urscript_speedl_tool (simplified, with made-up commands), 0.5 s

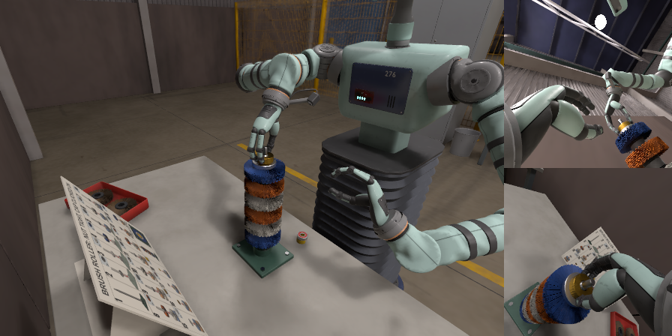R 30 269 581, 0 100 0, -64 0 -77, 32, tips 6 17 104, 22 61 105, 7 62 105. L 178 294 493, -86 0 51, 0 100 0, 29, tips 13 -19 105, 21 -60 105, 6 -60 105. Base. Camera 585, 0 46 89, 100 0 0

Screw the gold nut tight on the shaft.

right: speedl(in_tool([0.000, 0.001, 0.002, 0.00, 0.00, 0.12]), a=5)
right: rq_move(202)
right: set_thumb([0.004, 0.001, 0.000])
right: set_index([-0.002, -0.001, 0.000])
right: set_middle([0.000, 0.000, 0.000])
left: speedl(in_tool([0.000, 0.000, 0.000, 0.00, 0.00, 0.00]), a=5)
left: rq_move(165)
left: set_thumb([0.000, 0.000, 0.000])
left: set_index([0.000, 0.000, 0.000])
left: set_middle([0.000, 0.000, 0.000])
set_base([0.000, 0.000, 0.000])
